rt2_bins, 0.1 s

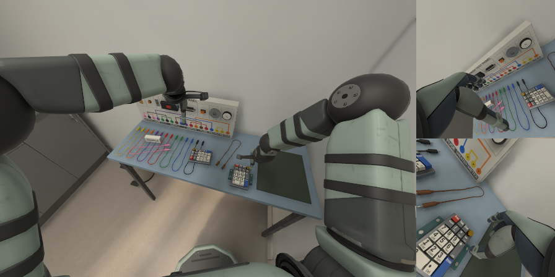R 481 -269 97, -12 6 -99, 91 -40 -13, 41, tips 13 11 105, 13 92 102, 6 37 62, -8 34 55. L 575 25 358, -1 0 -100, -100 0 1, 81, tips 13 10 103, 18 -89 104, 3 -89 105, -11 -90 102. Base. Camera 138 -12 684, 67 -9 -74, -13 -99 0

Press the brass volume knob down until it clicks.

0 127 123 138 127 127 128 125 128 128 128 128 126 128 128 128 128 128 128 128 127 128 128 128 127 128 0 128 128 128 128 128 128 128 128 128 128 128 128 128 128 128
